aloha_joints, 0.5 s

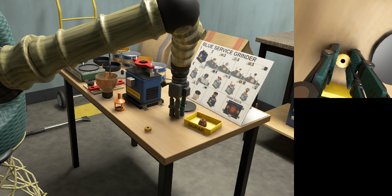R joints 123 44 34 103 -71 -56 -55, 737 -325 23, 0 0 -100, 99 12 0, 23. Torso joints 557. Base. Camera -152 -1059 611, 63 66 -41, 73 -68 2
[2.155, 0.764, 0.589, 1.803, -1.231, -0.979, -0.966, 0.21, 0.557, 0.000, 0.000, 0.000]

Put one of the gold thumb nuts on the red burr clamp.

[2.240, 0.795, 0.661, 1.815, -1.188, -1.116, -1.198, 0.18, 0.558, 0.000, 0.000, 0.000]
